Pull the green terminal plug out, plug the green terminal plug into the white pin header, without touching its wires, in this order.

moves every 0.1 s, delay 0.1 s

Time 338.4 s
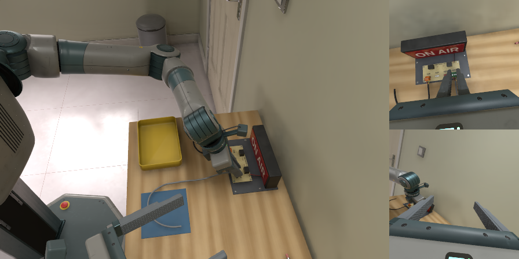C550 R506620296586507550550471418128e428696249 L537693366544589506512500401015e476645441

hold
L498498510
L497497520
L495497532
L494499539
L494501538
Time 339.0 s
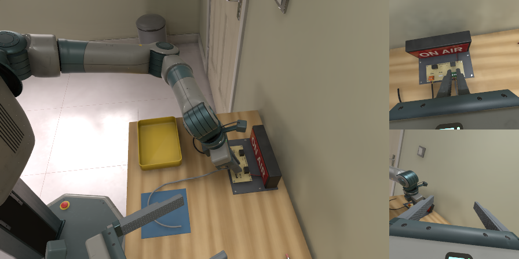C550 R506620296586507550550471418128e428696249 L536693370544589506512500401015e475645445

L495504531
L496507520
L497508511
L498506505
hold
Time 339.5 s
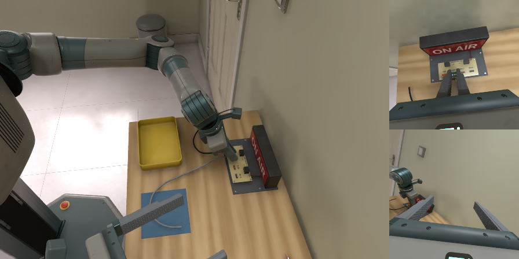C550 R506620297586507550550471418128e428696249 L535695381544590505512500401015e471646455

hold
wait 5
L500500500
L500501500
L500503500
L499503500
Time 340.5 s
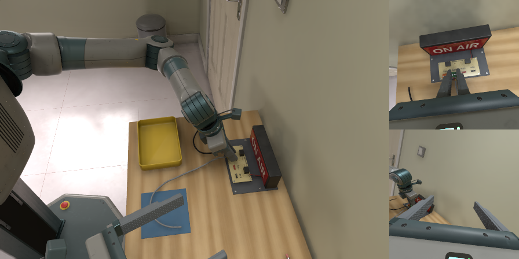C550 R506620297586507550550471418128e428696249 L535696382544590506512500401015e470646455

L499504501
L499504501
hold
hold
hold
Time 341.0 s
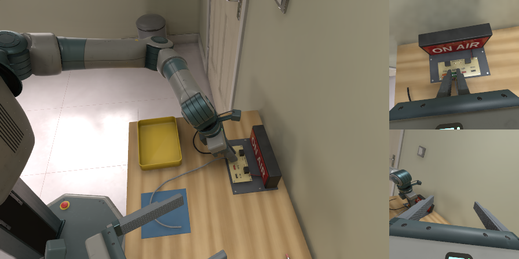C550 R506620297586507550550471418128e428696249 L535697382545589505512500401015e470647455

L499504500
L499507500499500501500
L499509500
L499511501499500502500
L499512501500500502500
L499512501
